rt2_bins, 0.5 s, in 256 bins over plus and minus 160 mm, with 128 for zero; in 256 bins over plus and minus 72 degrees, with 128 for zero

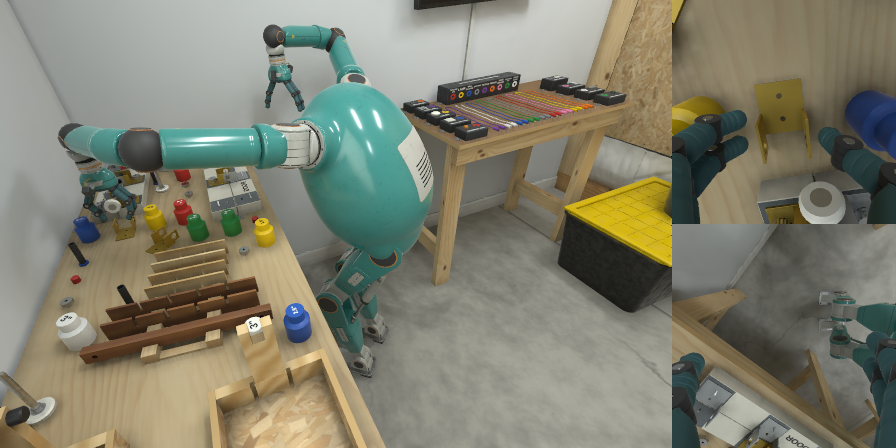R 355 -201 1061, 1 0 -100, -100 1 0, 126, tips 0 -75 146, 12 74 147, -12 74 147. L 574 439 927, 0 1 -100, 85 53 1, 57, tips 0 37 145, 12 -38 146, -12 -37 146. Base. Camera -387 948 1443, 36 -73 -57, -92 -40 -7

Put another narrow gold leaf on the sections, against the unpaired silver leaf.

0 128 128 128 128 128 128 0 128 128 128 128 128 128 128 128 128 128 128 103 128 128 128 124 128 132 128 128 125 128 128 125 128 128 128 128
